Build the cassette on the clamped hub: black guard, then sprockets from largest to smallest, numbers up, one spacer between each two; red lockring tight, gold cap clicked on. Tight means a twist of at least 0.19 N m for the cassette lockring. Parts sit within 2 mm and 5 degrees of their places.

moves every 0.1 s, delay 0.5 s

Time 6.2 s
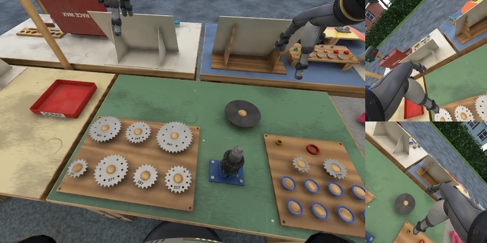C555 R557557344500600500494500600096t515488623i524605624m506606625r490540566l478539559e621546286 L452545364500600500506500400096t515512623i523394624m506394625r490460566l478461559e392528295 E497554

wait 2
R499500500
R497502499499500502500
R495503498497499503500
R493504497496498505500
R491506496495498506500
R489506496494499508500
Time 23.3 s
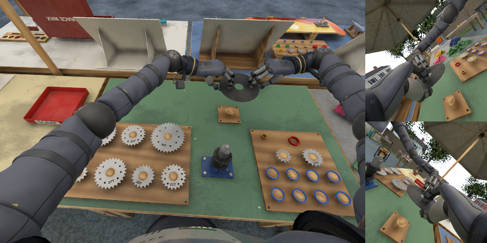C555 R566611369443582499418443492018t515530624i523562625m506565625r490542556l478542551e607576298 L537611368557582502418557503018t515470624i523437625m507436624r490458556l478458551e444583307 E495555

R494498485 L495497485
R491497475i500499499r500501500 L492497476i500503499r500499500
R489496466499500499500 L489496467
R486495459 L487495459499500501500
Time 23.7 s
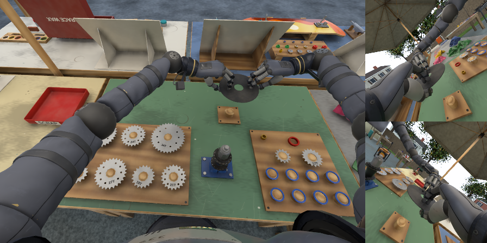C555 R566611369443582499418443492018t515530624i523562625m506565625r490542556l478542551e607576298 L537611368557582502418557503018t515470624i523437625m507436624r490458556l478458551e443584307 E495555

R485495456499500499500 L485495455e458504489
R484496455 L485496455499500501500e460500489
R484496455499500499500 L485496455498500501500e463499488
R484496455498499499500 L485496455e466497488
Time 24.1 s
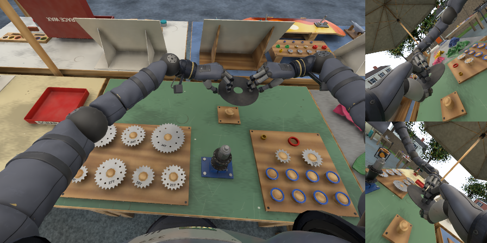C555 R563611360443582499418443492019t515530624i523562624m506564625r490543556l478542551e616577287 L534611360557582502418557503018t515470624i524437625m507436624r490457556l478458551e431588304 E495555

R484496456 L485496455e468494488
R485496457 L485496456499501501500e470493488
R486496458499500500500 L486496458498501501500e474492489
R487498462 L488498462e477492490
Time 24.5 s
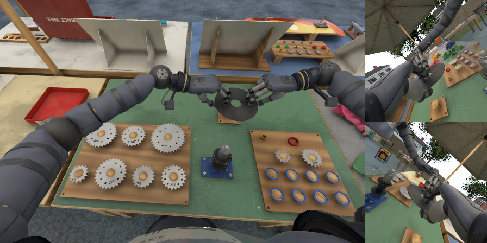C555 R556609339443582498418443494019t515530624i523562624m506565625r490543556l478542551e627572271 L527609338557582501418557501018t515470624i524437625m507436624r490457556l478458551e413590299 E495555

R489501468499500499500 L489500467499500501500e482493491
R491503475 L491503474e486496492
R493505480 L494505480e490499493
R495508485 L496508486e494501494
